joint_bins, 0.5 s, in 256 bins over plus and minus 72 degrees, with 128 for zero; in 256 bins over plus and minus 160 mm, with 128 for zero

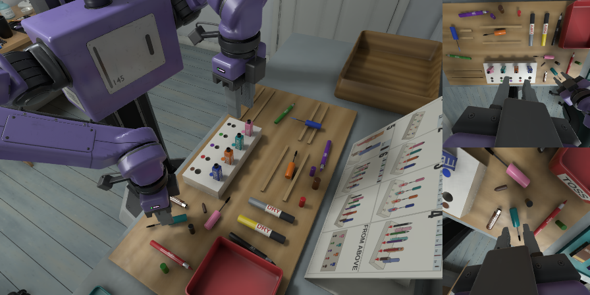R joints 133 42 38 116 -49 -71 19, 449 -203 66, 0 0 -100, 82 -57 0, 30. L joints 127 15 70 82 -20 -106 93, 493 16 254, 0 0 -100, 0 -100 0, 30. Torso joints 657. Base. Camera 773 -312 610, -49 46 -74, 74 67 -7

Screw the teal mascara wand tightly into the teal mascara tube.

120 127 127 127 120 134 128 81 128 128 128 128 128 128 128 81 128 128 128 128
